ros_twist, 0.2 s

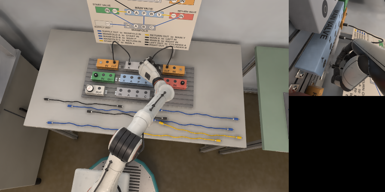R 838 -177 68, 85 -21 -48, 27 96 6, 0, tips 23 52 154, 28 79 156, 9 65 89, -15 61 79, -31 59 72. Base. Camera 220 -192 1230, 32 3 -95, 9 -100 0

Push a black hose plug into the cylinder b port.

twist: {linear: {x: -0.004, y: -0.007, z: -0.027}, angular: {x: 0.00, y: 0.00, z: 0.00}}
gripper: {position: 0.000}
thumb: {thumb_x: 0.000, thumb_y: 0.000, thumb_z: 0.000}
index: {index_x: 0.000, index_y: 0.000, index_z: 0.000}
middle: {middle_x: 0.000, middle_y: 0.000, middle_z: 0.000}
ring: {ring_x: 0.000, ring_y: 0.000, ring_z: 0.000}
little: {little_x: 0.000, little_y: 0.000, little_z: 0.000}
cmd_vel: {linear: {x: 0.000, y: 0.000}, angular: {z: 0.00}}
